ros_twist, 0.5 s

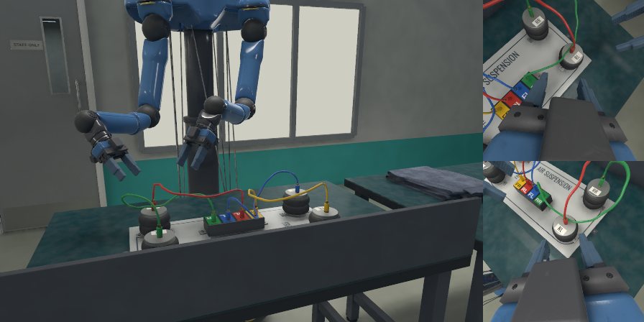R 506 -372 204, 48 52 -71, 76 -65 3, 60. L 526 -185 223, 34 -52 -79, -84 -55 0, 60. Base. Camera 1607 -362 499, -92 31 -24, 32 95 -1

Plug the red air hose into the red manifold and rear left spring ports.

right_twist: {linear: {x: -0.115, y: -0.054, z: 0.128}, angular: {x: 0.00, y: 0.00, z: 0.00}}
right_gripper: {position: 0.060}
left_twist: {linear: {x: -0.155, y: 0.051, z: 0.091}, angular: {x: 0.00, y: 0.00, z: 0.00}}
left_gripper: {position: 0.060}
cmd_vel: {linear: {x: 0.000, y: 0.000}, angular: {z: 0.000}}
